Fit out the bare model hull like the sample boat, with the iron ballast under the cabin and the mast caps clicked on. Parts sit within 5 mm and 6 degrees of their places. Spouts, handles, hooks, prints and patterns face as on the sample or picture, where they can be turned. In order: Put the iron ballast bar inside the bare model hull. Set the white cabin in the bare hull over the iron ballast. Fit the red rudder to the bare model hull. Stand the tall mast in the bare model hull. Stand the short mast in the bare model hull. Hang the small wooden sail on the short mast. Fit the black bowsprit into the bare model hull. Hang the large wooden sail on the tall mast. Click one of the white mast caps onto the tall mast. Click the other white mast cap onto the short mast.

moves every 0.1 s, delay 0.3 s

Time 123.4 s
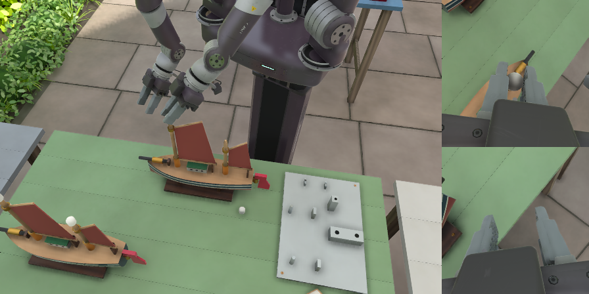C552 R434714462451579462439500579047e453601478 L462676415439577479467500594020e543582445

hold
hold
L507492502
L513485503500500500516
L518482499500501500500
L521484491500503500500
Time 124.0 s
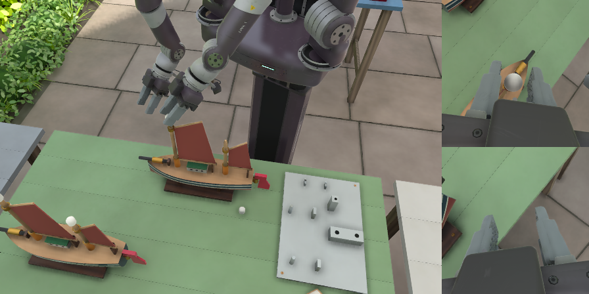C552 R434714462451579462439500579047e453601478 L462676415440577479467500594034e543582445

L520495476500504499500
L518508463500506498500
L519519457501507498500
L520525457501507499500
L522529459500507499500
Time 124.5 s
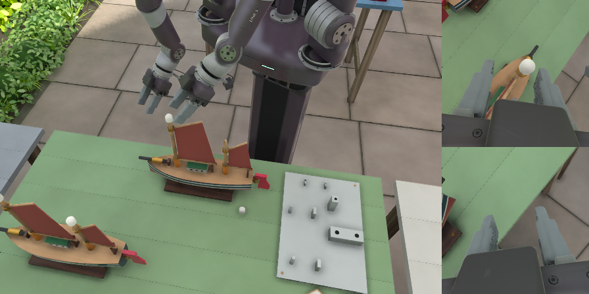C552 R434714463451579462439500579047e453601478 L471669410439577481470500596050e544570441

L525532462499507499500
L526535467499507499500
L527538471500507499500
L528541476500507499500
L529543481499507499500
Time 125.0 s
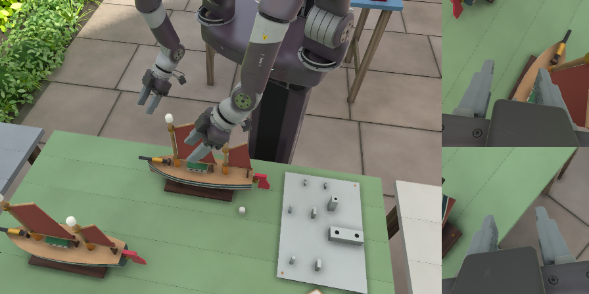C552 R434714462451579462439500579047e453601478 L481683388439579491484500599050e539577418

L530544487499507499500
L531545492499507499500
L531545497499507499500
L532546502499507498500
L531545507499507498500
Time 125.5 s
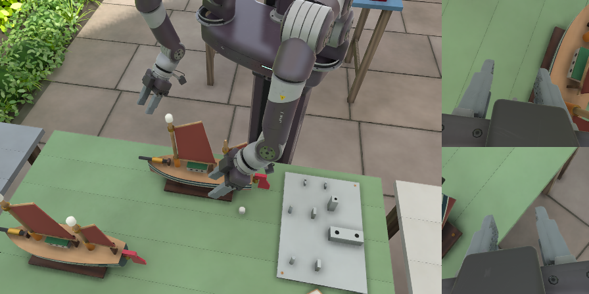C552 R434714462451579462439500579047e453601478 L496706376440580500499499600050e544596399

L530544511499507498500
L529543515499507499500
L526540518499507499500
L519531516499505498500
L511520511499503498500
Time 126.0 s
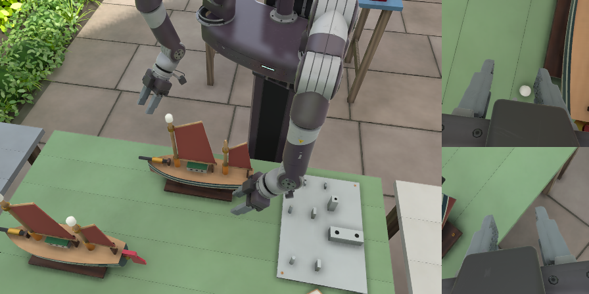C552 R434714462451579462439500579047e453601478 L513732377442581509513499599050e552617389

L505509506
hold
L500499502500500500500
L500499501
hold
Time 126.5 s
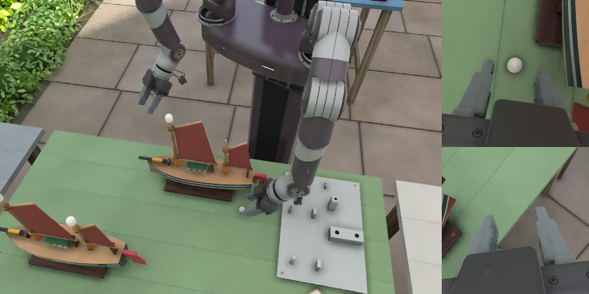C552 R434714462451579462439500579047e453601478 L522746384444582513522500598050e557630388

L500500501
L497504502
L494508502
L492511502
L491513503
L491512503
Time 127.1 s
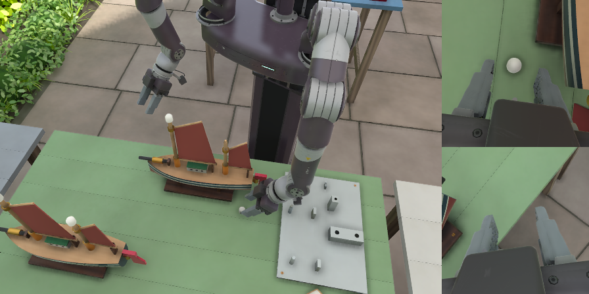C552 R434714462451579462439500579047e453601478 L521747384444582513522500598050e557631388

L493510502
L496505501
L499501501
hold
L501499501500500500460
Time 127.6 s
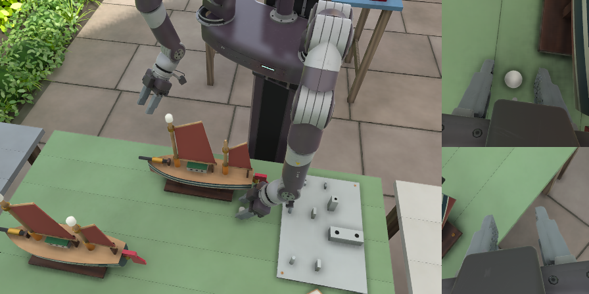C552 R434714462451579462439500579047e453601478 L517754385445582513522499598050e553638389

L501499501500500500460
L500499501500500500460
L500499501500500500480
hold
hold
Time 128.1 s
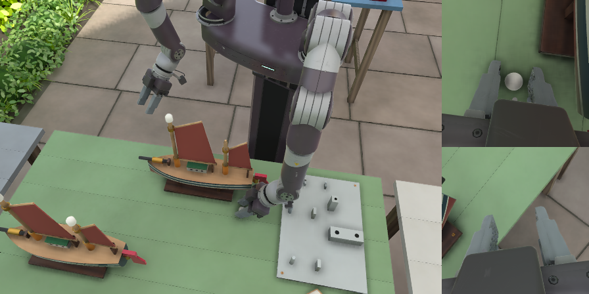C552 R434714462451579462439500579047e453601478 L516755385445582513522499598020e552639389

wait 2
L500491500
L499482500
L496469500
L492459499
L489453499500500500500
L487450500
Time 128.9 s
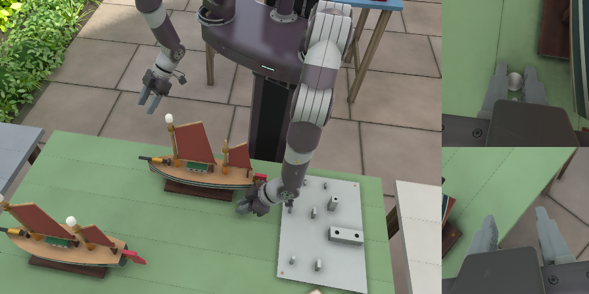C552 R434714462451579462439500579047e453601478 L516751385445582513522500598020e552635389

L487449502
L487449504501499501500
L489450507
L490450510
L492450514
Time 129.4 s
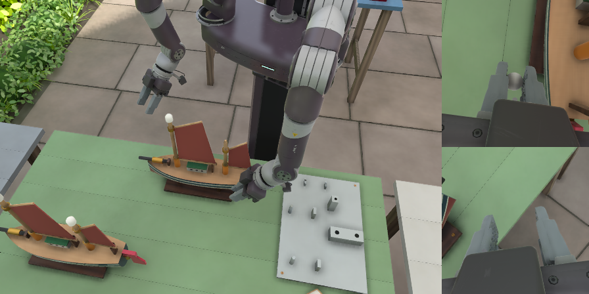C552 R434714462451579462439500579047e453601478 L510726384445583511521500598020e548611392

L494452519500500500500
L497455526e504460532
L499459531501500501500e506465535
L499469534
L498480533501500500500
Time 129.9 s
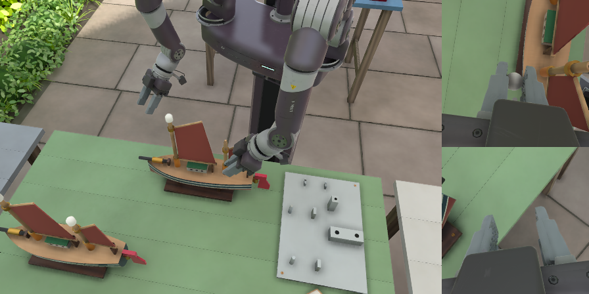C552 R434714462451579462439500579047e453601478 L505699390444583510519501598020e547586404

L495494525
L493503516
L495505509
hold
hold
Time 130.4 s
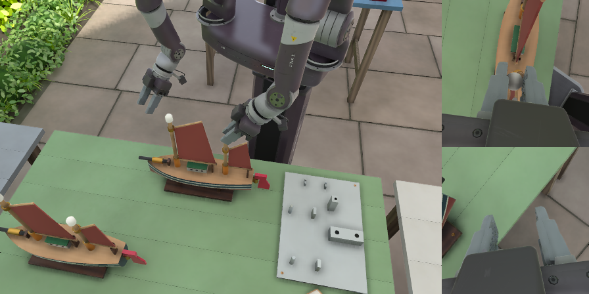C552 R434714463451579462439500579047e453601478 L504686406444582510518500598020e549573419

hold
hold
L501501500
L500503500
L500504501
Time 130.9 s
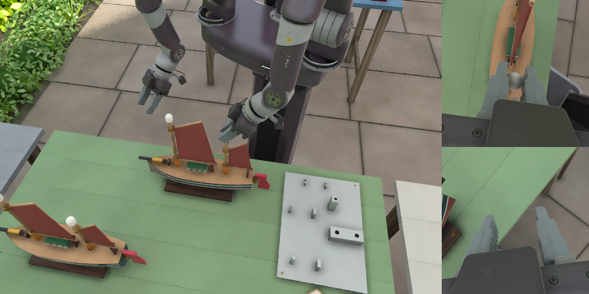C552 R434714462451579462439500579047e453601478 L502687408444582511519500598020e548574420

L501505501
L501505501
hold
L501500501
hold
